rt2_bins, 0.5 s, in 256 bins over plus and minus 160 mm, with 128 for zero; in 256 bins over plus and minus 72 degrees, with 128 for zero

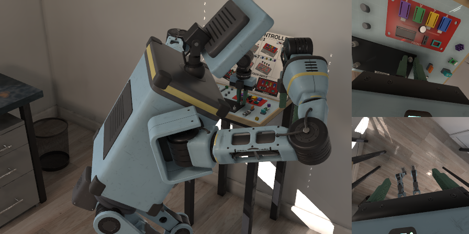R 411 -132 1102, 0 0 -100, 0 -100 0, 110. L 433 465 844, 1 1 -100, 77 -64 0, 17. Base. Camera -87 -1296 1757, 11 87 -48, 99 -12 0

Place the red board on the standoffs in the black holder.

0 128 128 128 128 128 128 0 160 159 151 128 128 128 216 128 128 128
